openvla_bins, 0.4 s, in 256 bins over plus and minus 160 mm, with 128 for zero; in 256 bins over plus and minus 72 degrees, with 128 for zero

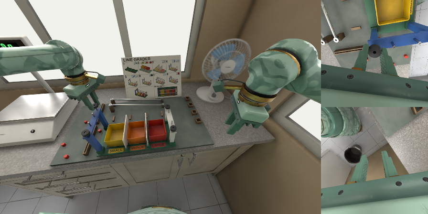R 236 65 362, 0 71 70, 28 -67 69, 31. L -297 -8 479, 0 72 70, -27 67 -69, 26. Base. Camera 532, 0 -72 -70

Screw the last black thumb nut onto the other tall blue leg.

128 128 128 128 128 128 71 128 130 130 128 128 128 0 128 128 128
